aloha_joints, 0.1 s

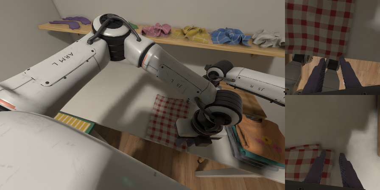R joints 89 22 -101 79 -99 72 -120, 575 -100 822, 21 2 -98, -1 -100 -2, 35. L joints 100 -3 -105 101 -81 73 -56, 309 -81 847, -3 0 -100, 38 -92 -1, 35. Torso joints 314. Base. Head 24 49. Camera 141 31 1280, 60 26 -76, 41 -91 0
[1.751, -0.050, -1.825, 1.767, -1.414, 1.272, -0.980, 0.28, 1.557, 0.392, -1.755, 1.387, -1.721, 1.256, -2.089, 0.27, 0.314, 0.000, 0.000, 0.000, 0.418, 0.860]

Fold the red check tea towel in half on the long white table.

[1.734, -0.100, -1.828, 1.721, -1.424, 1.281, -1.084, 0.28, 1.554, 0.391, -1.757, 1.385, -1.723, 1.253, -2.089, 0.27, 0.314, 0.000, 0.000, 0.000, 0.418, 0.860]
